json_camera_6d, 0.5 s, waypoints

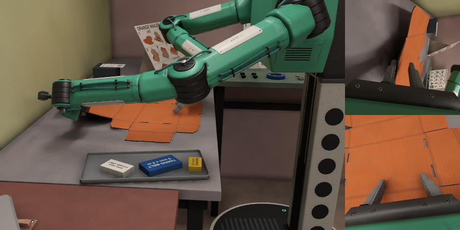R 20 -33 1484, -68 67 30, 11 -32 94, 80. L -301 -24 1320, 4 16 99, 31 -94 14, 28. Base. Camera 465, 1 -95 -32
{"right": {"position": [0.020, -0.033, 1.484], "rotation": [-0.726, -0.673, -0.140, 0.111, -0.316, 0.942], "gripper": 0.080}, "left": {"position": [-0.301, -0.024, 1.320], "rotation": [-0.950, -0.299, 0.091, 0.309, -0.941, 0.139], "gripper": 0.028}, "base": [0.000, 0.000, 0.000]}

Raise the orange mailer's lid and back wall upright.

{"right": {"position": [0.019, -0.024, 1.489], "rotation": [-0.736, -0.665, -0.125, 0.108, -0.298, 0.948], "gripper": 0.080}, "left": {"position": [-0.302, -0.023, 1.328], "rotation": [-0.950, -0.298, 0.090, 0.309, -0.941, 0.139], "gripper": 0.000}, "base": [0.000, 0.000, 0.000]}
